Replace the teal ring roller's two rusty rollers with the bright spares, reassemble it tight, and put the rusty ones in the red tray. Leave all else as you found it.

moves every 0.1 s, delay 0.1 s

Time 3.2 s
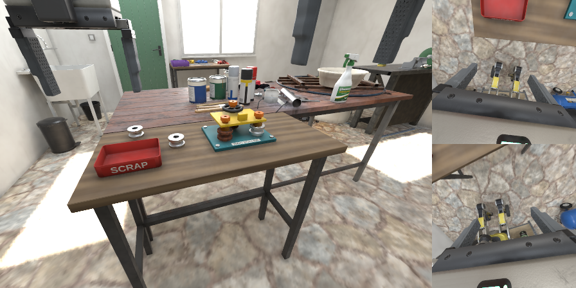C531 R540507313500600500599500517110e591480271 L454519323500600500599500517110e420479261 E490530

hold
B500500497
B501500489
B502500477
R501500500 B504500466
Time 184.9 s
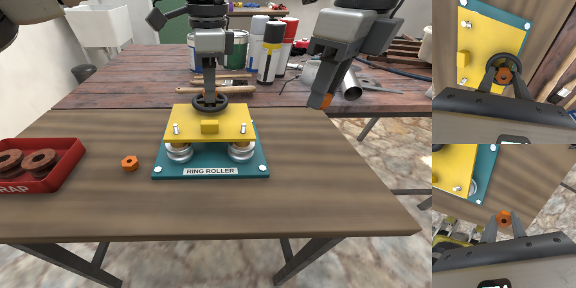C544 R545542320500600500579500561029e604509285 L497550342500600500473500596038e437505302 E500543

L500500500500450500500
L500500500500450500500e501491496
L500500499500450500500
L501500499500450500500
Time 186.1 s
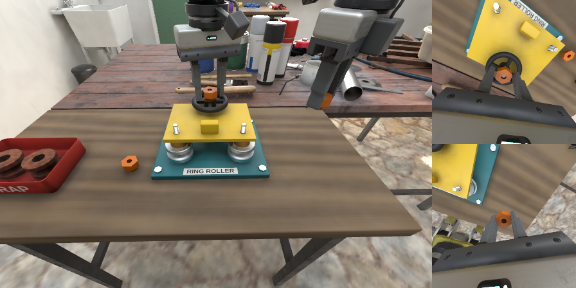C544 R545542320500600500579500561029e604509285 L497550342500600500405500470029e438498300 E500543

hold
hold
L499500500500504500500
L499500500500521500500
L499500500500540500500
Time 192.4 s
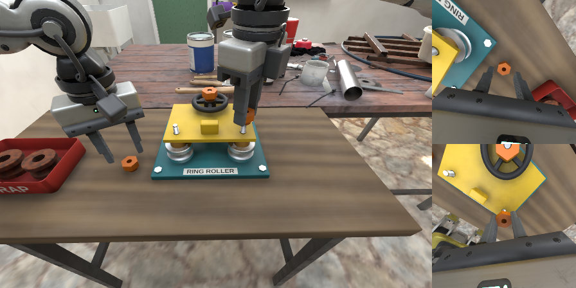C544 R513551319500600500561500579029e582509299 L455567313500600500413500450043e392505279 E500543

R500511500
R500507500
R500502500
hold
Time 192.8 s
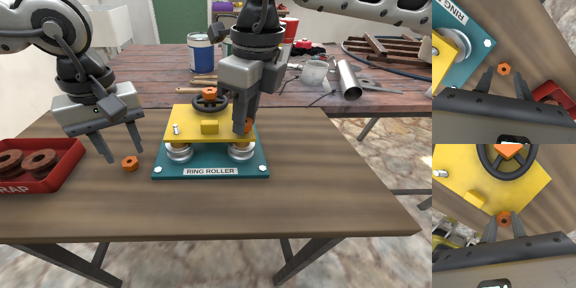C544 R513555320500600500562500579029e582511300 L455567313500600500413500450043e392505279 E500543

hold
R500500500500521500500e499494498 L500506500
R500500500500543500500 L499513500
R500500500500551500500 L499519500
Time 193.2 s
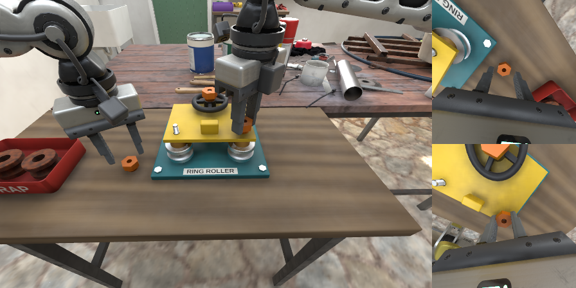C544 R513554320500600500583500555029e582509299 L455569313500600500413500450043e392506279 E500543

R500500500500551500500e499489496 L500522501
R500500500500551500500 L500515500
R500500500500552500500 L500505500500500500460
R500500500500552500500e499489495 L500500500500500501460
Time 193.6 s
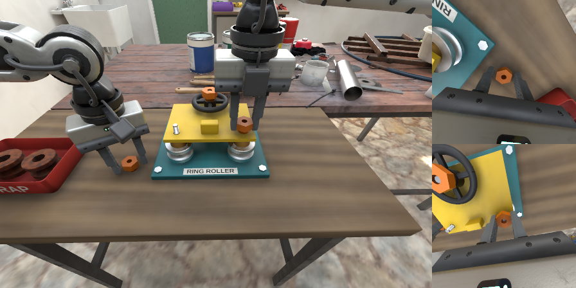C544 R513555320500600501598500481029e582505297 L455576313500600500413500450038e392508281 E500543

R500500500500551500500 L500500500500500500461
R500500500500551500500
R500500500500552500500e498489495
R500500500500552500500
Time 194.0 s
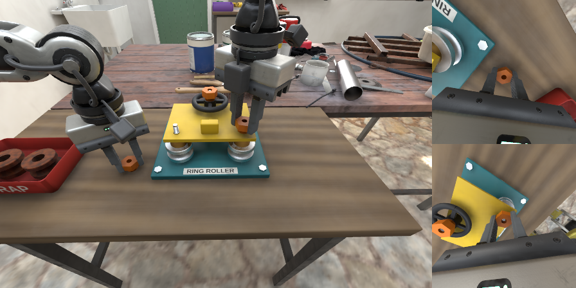C544 R514554320500600500556500417029e581499295 L455575313500600500413500450028e392508281 E500543

R500500500500551501500
R499500500500551501500e497487493
R499500500500552500500 L500498500
R499500500500552501500 L500492500
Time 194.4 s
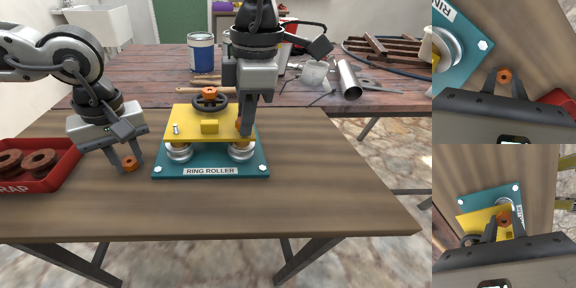C544 R513554320501600500481500402029e580494292 L455575313500600500413500450028e392508281 E500543

R500500500500551501500 L500485501
R500500500500551501500e495486492 L501483501500494500500
R500500500500551501500 L501483501500487501500
R499500500500551501500 L502484502500483501500
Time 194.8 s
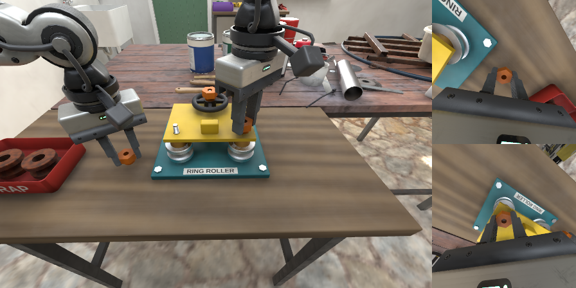C544 R514555320500600500417500444029e578489289 L455568314500600500418500442028e392505280 E500543

R500500500500552501500 L504483503500483500500e505488498
R500500500500552501500 L504483502500483500500e506487498
R500500500500551501500 L504483503500483500500
R500500500500551501500e489485489 L505484504500483500500
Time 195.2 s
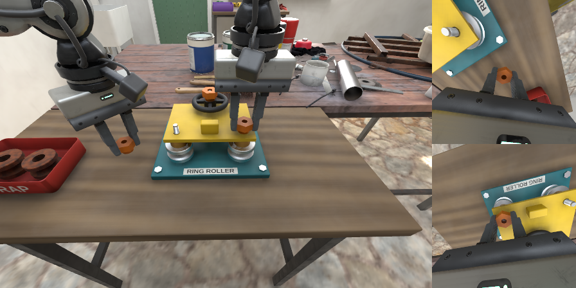C544 R514555320500600500402500519029e575483285 L457561315500600500437500423028e395500279 E500543

R500500500500551501500 L505484503500483500500
R500500500500552501500 L504483503500483500500
R500500500500552500500e492492493 L505484503500483500500
R500500500500551500500e497498498 L505484503500483500500
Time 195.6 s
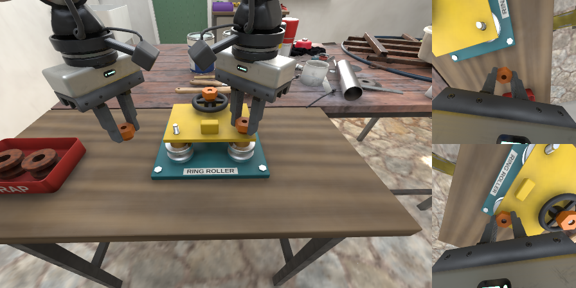C544 R514555320500600500444500583029e570477281 L459554316500600500459500409028e398496279 E500543

R500500500500547500500e498499499 L505484504500483500500
R500500500500530500500 L504484504500484500500
L504484503500485500500
L505483503501489500500
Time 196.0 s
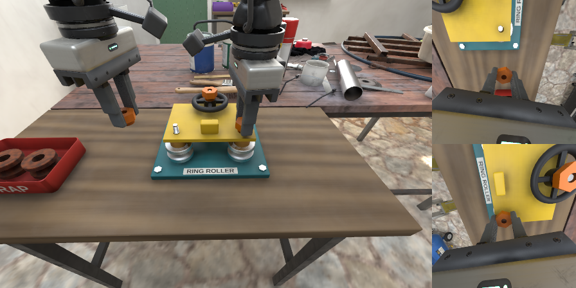C544 R513555320500600500487500599029e569477280 L461546318500600500483500401028e401492278 E500543

R500500500500500500500 L505483503500495500500
L503489502500498500500
hold
hold
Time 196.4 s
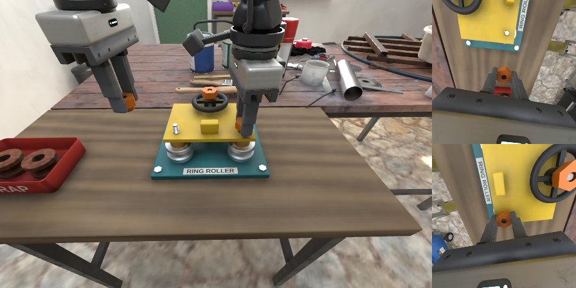C544 R513555320500600500487500599029e569477280 L462542319500600500488500401028e403490278 E500543

hold
R500500500500500500510
hold
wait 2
R500500500500488500500
